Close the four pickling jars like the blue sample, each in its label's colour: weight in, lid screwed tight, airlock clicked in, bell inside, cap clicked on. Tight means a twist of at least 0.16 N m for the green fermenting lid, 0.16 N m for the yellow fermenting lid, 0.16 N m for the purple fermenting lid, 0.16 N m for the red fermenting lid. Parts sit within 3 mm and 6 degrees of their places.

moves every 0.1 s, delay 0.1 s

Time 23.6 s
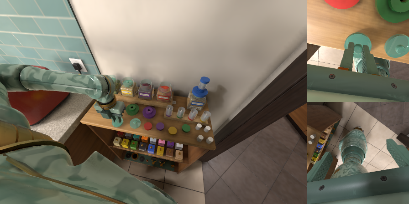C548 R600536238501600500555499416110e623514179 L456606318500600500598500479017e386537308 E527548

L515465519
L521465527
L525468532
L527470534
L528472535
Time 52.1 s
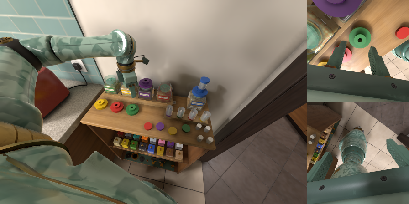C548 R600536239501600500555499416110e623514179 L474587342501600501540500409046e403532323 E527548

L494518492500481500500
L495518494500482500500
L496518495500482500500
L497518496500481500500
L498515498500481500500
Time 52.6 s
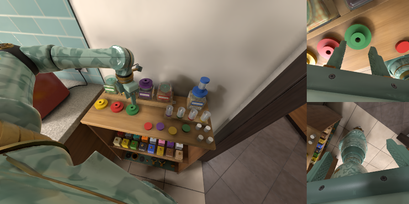C548 R600536239501600500555499416110e623514179 L472597338500600501569500428046e401535322 E527548

L499512499500481500500
L499508499500485500500
L500503499
hold
hold
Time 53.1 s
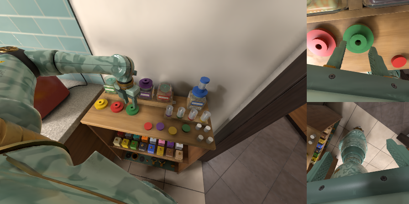C548 R600536239501600500555499416110e623514179 L471601338500600501585500447046e401536322 E527548

hold
L500509500
L500517500
L500519500
L500514500e501502501
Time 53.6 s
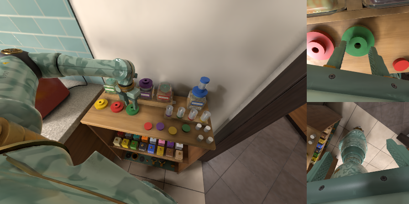C548 R600536238501600500555499416110e623514179 L471607338500600501584500446046e402539322 E527548

L499508499
hold
hold
hold
L500500500500500500485
hold
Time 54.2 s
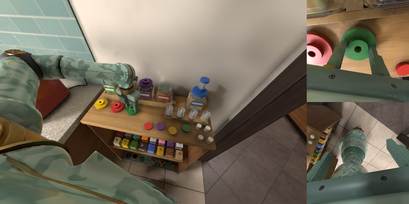C548 R600536239501600500555499416110e623514179 L471609338500600501584500446045e402539322 E527548

hold
hold
L500498500500499500500
L500492500500492500500
L500484500500486500500
L498479499500483500500
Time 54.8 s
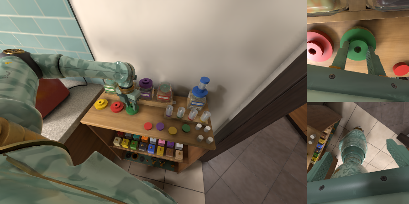C548 R600536239501600500555499416110e623514179 L471607338500600501588500453035e402538322 E527548

L495477500500482500500
L490474501500481500500
L485472502499481500500
L482472504499482500500
L480474506500482501500
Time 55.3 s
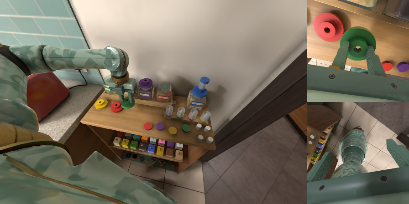C548 R600536239501600500555499416110e623514179 L465592339501600500599499488035e396533318 E527548

L479476508500482501500
L478477510500482500500
L477479513500482500500
L477480515500482501500
L478482518500482501500
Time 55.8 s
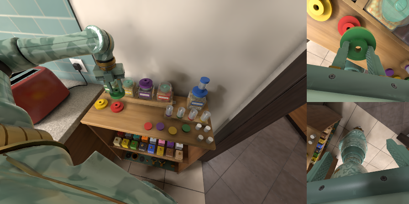C548 R600536239501600500555500416110e623514179 L455582344501600500598499518035e390531313 E527548

L479485521500481500500
L480488523500482500500
L481491526500482501500
L484494528501482501500
L486497530501482500500
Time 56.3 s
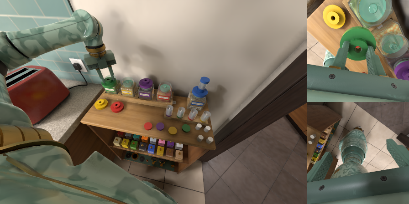C548 R600536239501600500555500416110e624514179 L444575357500600499587500550035e389530311 E527548

L489500529501482500500
L492502528501482501500
L495502523501482501500
L497502517500483500500
L498502509500489500500
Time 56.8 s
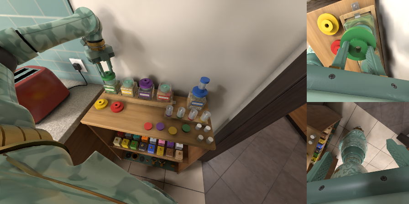C548 R600536239501600500555499416110e623514179 L440575371500600500565500576035e393529315 E527548

L499501503501496500500
hold
hold
L500503500
L501507500
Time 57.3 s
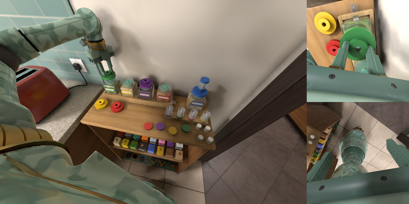C548 R600536239501600500555499416110e623514179 L440576372500600500560500580035e394529316 E527548

L500508500
L500508500
L500507500
L500505499500504500500
L500502499500522500500e499499500
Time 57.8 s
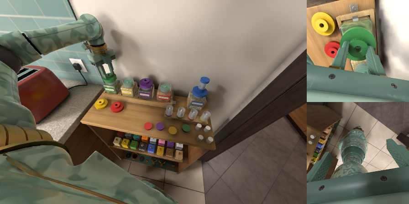C548 R600536239501600500555499416110e623514179 L440580373500600500562500579035e394530316 E527548

L499501499500541500500
L499501499500551500500
L499501499500554500500
L499501499500554500500
L499501499500553500500
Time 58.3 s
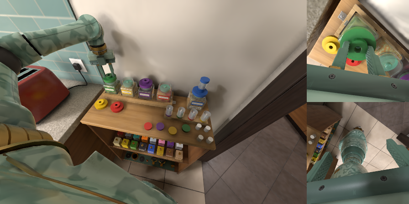C548 R600536238501600500555499416110e623514179 L439580372500600501600500504035e394531316 E527548

L499501499500553500500
L499501499500553500500
L499501499500554500500
L499501500499554500500e500500500
L499501500499554500500
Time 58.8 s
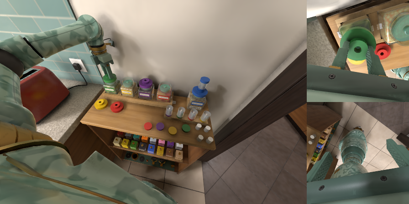C548 R600536238501600500555499416110e623514179 L439580372500600501559500419035e394533316 E527548

L499501500500554500500
L499501500500553500500
L499501500500550500500
L499500500500532500500
hold
